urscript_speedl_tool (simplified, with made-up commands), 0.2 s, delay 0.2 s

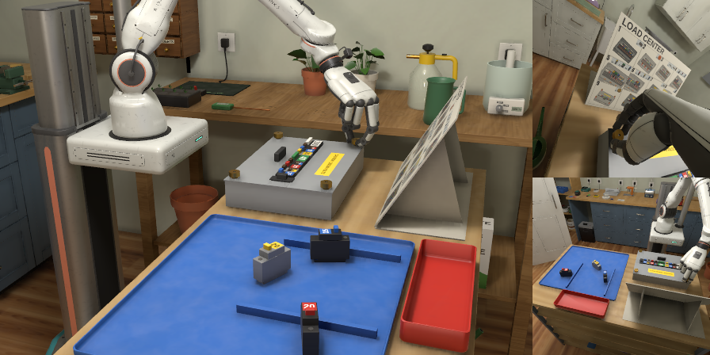R 237 504 1589, -2 100 0, 68 1 -73, 17, tips 22 46 176, 34 84 178, 9 85 177, -14 60 80, -31 59 73. Base. Camera 599, -1 36 93, 100 2 0

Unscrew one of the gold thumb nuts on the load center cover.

speedl(in_tool([-0.002, 0.007, 0.000, -0.01, 0.00, 1.54]), a=5)
rq_move(214)
set_thumb([0.002, -0.013, 0.002])
set_index([0.002, 0.015, 0.002])
set_middle([0.000, 0.009, 0.002])
set_ring([0.000, 0.000, 0.000])
set_little([0.000, 0.000, 0.000])
set_base([0.000, 0.000, 0.00])
